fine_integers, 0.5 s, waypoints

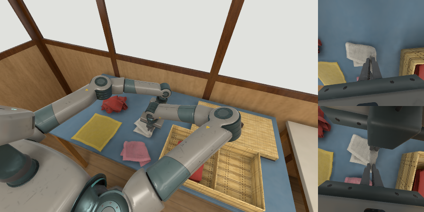R 547 -114 869, 17 19 -97, 4 -98 -19, 8. L 622 -113 869, -18 18 -97, 0 -98 -18, 8. Base. Camera 63 -366 1658, 64 26 -72, 38 -93 1
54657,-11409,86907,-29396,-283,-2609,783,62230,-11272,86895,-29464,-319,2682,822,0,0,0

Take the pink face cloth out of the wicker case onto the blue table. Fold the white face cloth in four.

54603,-16243,82435,-29282,-90,-2621,438,62219,-16352,82552,-29261,-15,2498,598,5,3,2
